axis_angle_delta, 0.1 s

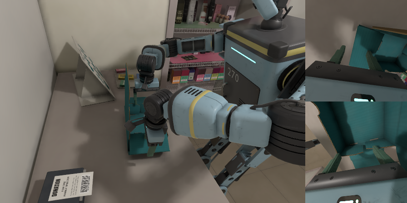R 492 -107 947, -5 -2 -100, 100 -1 -5, 97. L 524 192 962, 7 -15 -99, 2 -99 15, 64. Base. Camera 619 628 1459, -18 -81 -56, -98 16 7

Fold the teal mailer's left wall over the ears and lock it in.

right position: 0.0 0.0 -1.4; rotation: -0.10 -1.00 -0.01 0.7; gripper: 9.6
left position: 0.2 -4.2 -0.9; rotation: -0.81 -0.57 0.15 8.3; gripper: 6.4
base: 0.0 0.0 0.0
